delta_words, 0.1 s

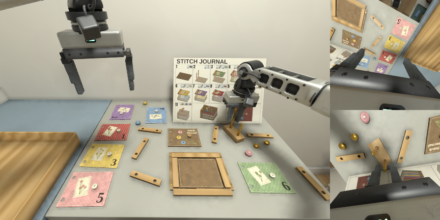R 287 380 470, 0 100 0, -100 0 -2, 26. L -143 157 318, 0 100 0, -99 0 -17, 110. Base. Head -10 36. Camera 453, 0 58 81, 100 0 0

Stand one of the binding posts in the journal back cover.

R down 6 tipaway 0 L right 0 B500500500
